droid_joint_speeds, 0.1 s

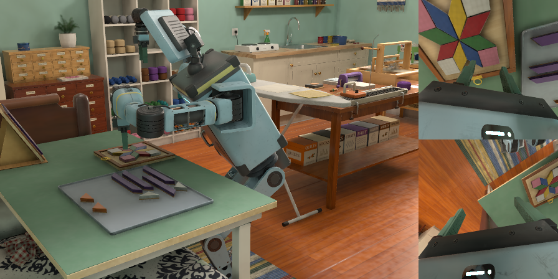R joints 52 128 17 108 140 -109 26, 293 -403 1196, 0 0 -100, 0 100 0, 110. L joints 120 22 -81 106 91 -99 77, 456 48 903, 0 0 -100, 13 99 0, 55. Torso joints 339. Base. Camera 646 1889 1455, -28 -92 -28, -96 29 -1

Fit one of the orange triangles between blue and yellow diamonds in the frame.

[0.01, 0.00, 0.00, -0.02, 0.00, -0.02, -0.01, 0.00, 0.04, 0.55, -0.01, -0.12, -0.01, 0.00, -1.42, 0.50, -0.006, 0.000, 0.000, 0.00]
